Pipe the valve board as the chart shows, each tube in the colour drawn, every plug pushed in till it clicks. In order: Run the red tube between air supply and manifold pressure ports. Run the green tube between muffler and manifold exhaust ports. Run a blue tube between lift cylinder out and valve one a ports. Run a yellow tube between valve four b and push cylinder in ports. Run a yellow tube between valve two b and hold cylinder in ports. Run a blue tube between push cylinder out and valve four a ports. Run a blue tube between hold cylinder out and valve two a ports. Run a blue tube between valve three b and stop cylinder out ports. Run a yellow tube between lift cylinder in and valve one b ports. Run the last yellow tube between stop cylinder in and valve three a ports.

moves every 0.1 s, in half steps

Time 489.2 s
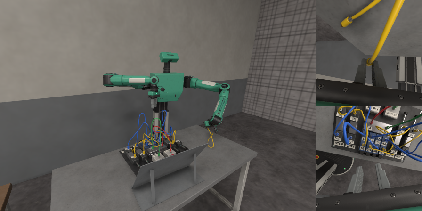C516 R491590538499600490446491416027e400537554 L620652586491563577401501488013e663563610

L507404529499492498500e536444547
Re501500497 L508400533499492498500e533448552
L509398535497490499500e532448557
L508402537497488499500e529452560
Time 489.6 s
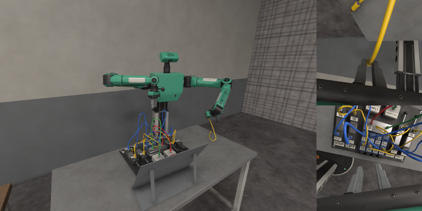C516 R491590538499600490446491416027e400537554 L622631593487565575402502481013e671550622

L507404536499488498500e524458557
L506412532499488498500e522466558
L503418529497488499500e516466552
L501424529497486499500
